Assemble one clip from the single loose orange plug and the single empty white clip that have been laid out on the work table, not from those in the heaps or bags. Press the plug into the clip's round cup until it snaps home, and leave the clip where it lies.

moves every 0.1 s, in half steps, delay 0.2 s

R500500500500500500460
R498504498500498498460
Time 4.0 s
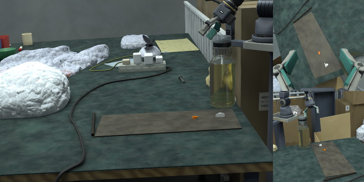C517 R559570652434575504540531586096e626472690

R495512492498498496460
R489526483497494490500
R486542477497490482500
R484560471496486476460
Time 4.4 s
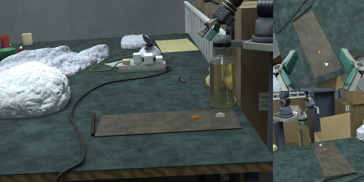C517 R558572651436576503540530587094e625472689

R480574466496484474460
R480582466498482472460
R482588467498480470500
R482590469500480470500
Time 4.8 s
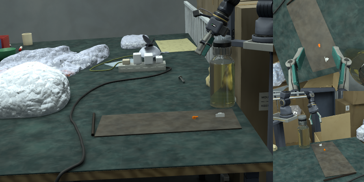C517 R554586644451587495536525590061e615475680

R482592471502482472500
R484594471504482472500
R486596473506480472500
R488592477508482473500
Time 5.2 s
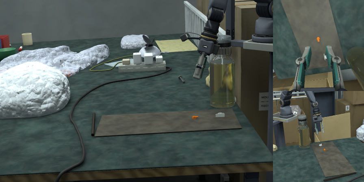C517 R550606638472596491527516595035e594486674

R489584481510484475500
R493570485509486481500
R495556490507490484500
R496540494505492488500
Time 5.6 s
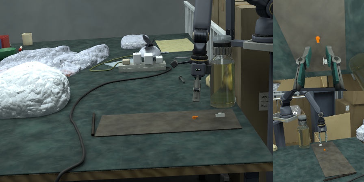C517 R547626633493600496517505598035e572506675

R496526498502496494500
R498512498502498498500
hold
hold
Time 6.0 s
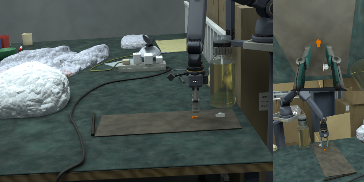C517 R547633631500600500512500599035e565518674

R500502500
R500508500
R502516498500500500490
R502520498
R500522500
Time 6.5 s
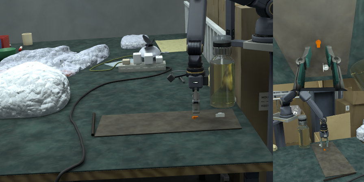C517 R547634631500600500512500599035e565519674

R500520500
R500518500
R500512500
R500506500
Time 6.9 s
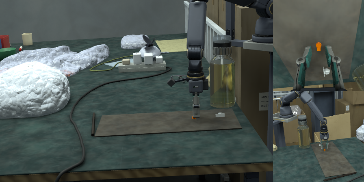C517 R547639631500600500512500599032e564522672

R500502500
hold
R500500500498502500484
hold
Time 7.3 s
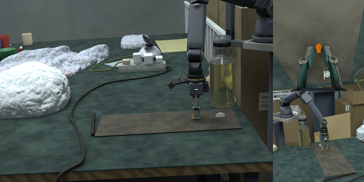C517 R547641631500600500512500599025e563523671

R500500500500500500500
hold
hold
hold
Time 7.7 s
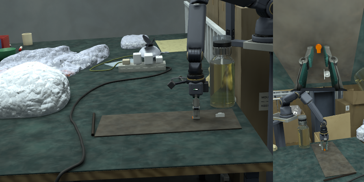C517 R547641631500600500513500599025e563523672

hold
hold
hold
R500500500500500500496
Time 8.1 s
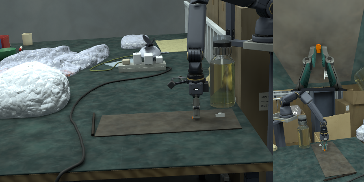C517 R547641631500600500512500599012e563523672

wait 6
R500496500500494500500
R500490500500486500500
R502482500500474500500
R504476502500462500500
R506472502500452500500
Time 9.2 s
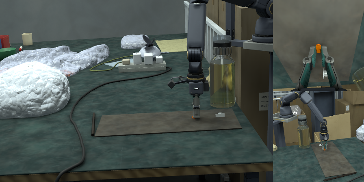C517 R547640631500600500508500600012e563522672

R510468505500448500500
R518470505500446500500
R524474506500444500500
R529482508502444500500
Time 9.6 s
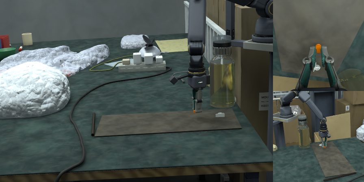C517 R548633632500600499474500596012e564519677

R533490511502444500500
R533496511500444500500
R535500511500446498500
R535506511500446498500
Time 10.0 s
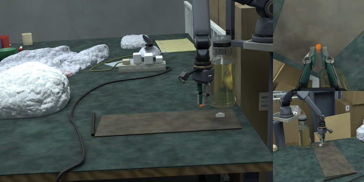C517 R555629634499600500436500577012e565514680

R533508511500446500500e495504508
R531510510500448500500
R529512510500454498500
R523512508500462498500
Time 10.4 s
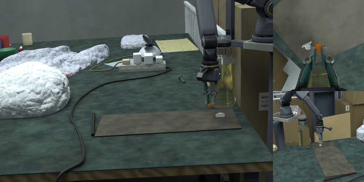C517 R562630636500600500410500544012e564514682

R516508505500470500500
R512506503502480500500
R506504502500488500500
hold
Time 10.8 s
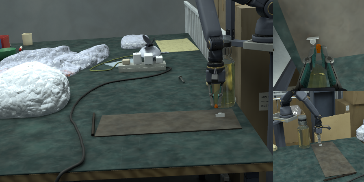C517 R567632638500600500401500517012e564515682

R500500500
hold
hold
R504502498
R508504495
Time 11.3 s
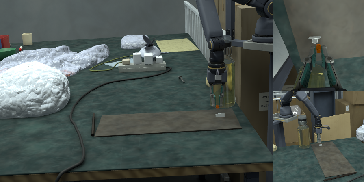C517 R568633638500600500400500509012e564515682

R509506493502498502500
R509508493
R508510495
R504510498
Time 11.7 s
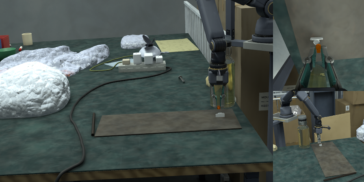C517 R569634637500600500400500509012e564516680

R502510500
R500510500
R500510498
R500508500
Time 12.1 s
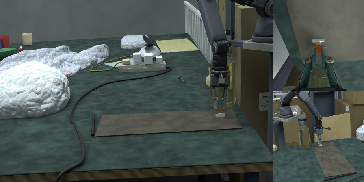C517 R571636636499600501400499509012e564517677

R500506500
R500506500
R500506500
R500506500
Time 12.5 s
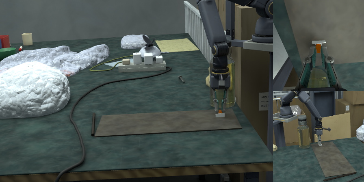C517 R571637636499600500400499509012e564518677

R500504500
hold
hold
hold
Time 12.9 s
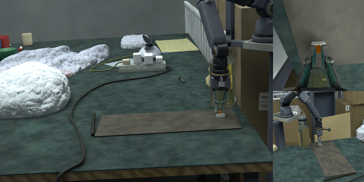C517 R571639636499600500400499509012e564519676

R500500502500500500510
R500500502500500500509
hold
hold
hold
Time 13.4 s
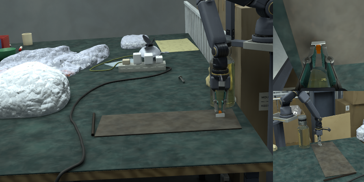C517 R571638636499600500400499509012e564519676

hold
R500498498
R500492498
R500488500
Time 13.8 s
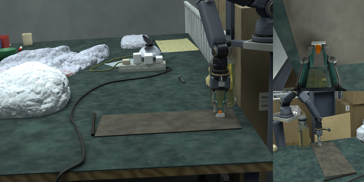C517 R571639636499600500400499509021e564519676

R500492504
R500496504
hold
hold
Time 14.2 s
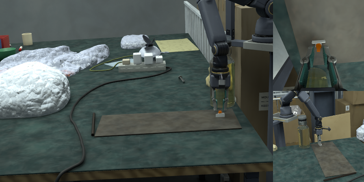C517 R571637637499600500400499509021e564518677

R500500500500500500479
hold
hold
hold
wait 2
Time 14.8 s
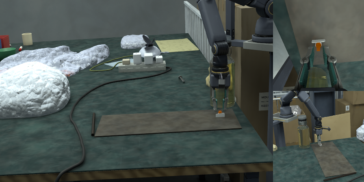C517 R571637637499600500400499509020e564517677

hold
hold
R500502500
R500506500
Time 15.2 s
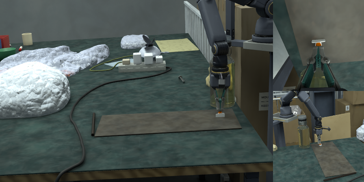C517 R571637637499600500400499509000e564517677

R500514500
R500526502
R500536502
R500536500
